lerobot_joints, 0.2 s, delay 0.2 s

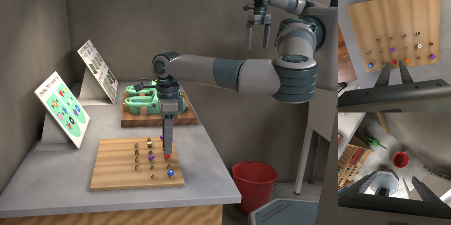R joints 99 33 -78 115 -76 101 -96, 507 -124 248, 0 0 -100, 0 -100 0, 128. L joints 101 129 -100 110 -97 90 -139, 145 732 58, 0 0 -100, 86 -51 0, 30. Torso joints 655. Base. Camera -581 1276 501, 75 -57 -34, -60 -80 0
{"right_j1.pos": 98.7, "right_j2.pos": 33.5, "right_j3.pos": -78.5, "right_j4.pos": 115.4, "right_j5.pos": -76.2, "right_j6.pos": 101.4, "right_j7.pos": -95.9, "right_grip.pos": 100, "left_j1.pos": 100.9, "left_j2.pos": 128.6, "left_j3.pos": -100.4, "left_j4.pos": 109.7, "left_j5.pos": -97.1, "left_j6.pos": 90.4, "left_j7.pos": -139.3, "left_grip.pos": 24, "t1.pos": 655.4, "forward.pos": 0.0, "left.pos": 0.0, "turn_left.pos": 0.0}

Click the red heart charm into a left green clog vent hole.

{"right_j1.pos": 98.7, "right_j2.pos": 33.5, "right_j3.pos": -78.5, "right_j4.pos": 115.5, "right_j5.pos": -76.2, "right_j6.pos": 101.4, "right_j7.pos": -95.9, "right_grip.pos": 100, "left_j1.pos": 101.2, "left_j2.pos": 128.5, "left_j3.pos": -103.9, "left_j4.pos": 109.2, "left_j5.pos": -98.3, "left_j6.pos": 87.3, "left_j7.pos": -139.2, "left_grip.pos": 24, "t1.pos": 655.4, "forward.pos": 0.0, "left.pos": 0.0, "turn_left.pos": 0.0}
